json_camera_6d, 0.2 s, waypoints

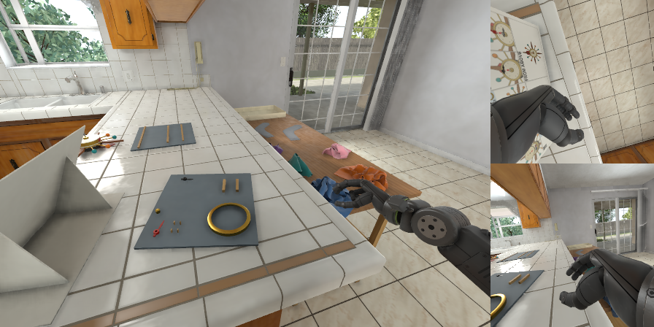R 248 88 545, -74 29 61, 24 -73 64, 28, tips 12 19 104, 20 59 105, 5 60 106, -8 34 55, -18 33 50. L -685 56 471, -63 6 77, -29 -94 -16, 21, tips 10 -18 104, 17 -47 105, 0 -56 107, -8 -34 51, -18 -31 46. Base. Head 27 30. Camera 475, 0 -87 -50
{"right": {"position": [0.248, 0.088, 0.545], "rotation": [-0.628, -0.621, -0.469, 0.239, -0.728, 0.643], "gripper": 0.028, "thumb": [0.012, 0.019, 0.104], "index": [0.020, 0.059, 0.105], "middle": [0.005, 0.060, 0.106], "ring": [-0.008, 0.034, 0.055], "little": [-0.018, 0.033, 0.050]}, "left": {"position": [-0.685, 0.056, 0.471], "rotation": [-0.718, 0.328, -0.614, -0.292, -0.943, -0.162], "gripper": 0.021, "thumb": [0.010, -0.018, 0.104], "index": [0.017, -0.047, 0.105], "middle": [0.000, -0.056, 0.107], "ring": [-0.008, -0.034, 0.051], "little": [-0.018, -0.031, 0.046]}, "base": [0.000, 0.000, 0.000], "head": [0.470, 0.519]}

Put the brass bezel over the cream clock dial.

{"right": {"position": [0.101, 0.105, 0.554], "rotation": [-0.817, -0.258, -0.516, -0.192, -0.721, 0.666], "gripper": 0.028, "thumb": [0.012, 0.018, 0.104], "index": [0.020, 0.060, 0.106], "middle": [0.005, 0.060, 0.106], "ring": [-0.008, 0.034, 0.055], "little": [-0.018, 0.033, 0.050]}, "left": {"position": [-0.685, 0.056, 0.471], "rotation": [-0.719, 0.329, -0.613, -0.293, -0.942, -0.163], "gripper": 0.021, "thumb": [0.010, -0.018, 0.104], "index": [0.017, -0.047, 0.105], "middle": [0.000, -0.056, 0.107], "ring": [-0.008, -0.034, 0.052], "little": [-0.017, -0.032, 0.046]}, "base": [0.000, 0.000, 0.000], "head": [0.469, 0.519]}
